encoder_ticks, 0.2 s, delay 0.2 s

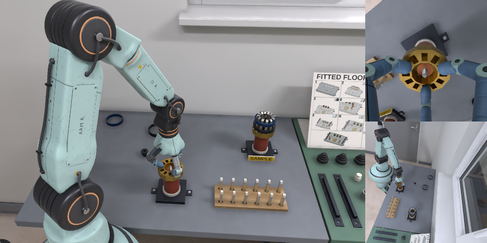R joints 38 11 135 6 31 -72, 261 -204 986, 0 0 -100, 87 49 0, 44, tips 0 -32 132, 25 14 132, -26 15 132. Torso joints 314. Base. Camera -472 -295 1755, 78 5 -62, 6 -100 -1
2478,2169,3583,2115,2400,1226,44,0,-32,132,25,14,132,-26,15,132,314,0,0,2048

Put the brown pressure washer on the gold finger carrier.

2466,2150,3572,2110,2428,1228,38,0,-29,132,21,12,131,-22,13,131,314,0,0,2048
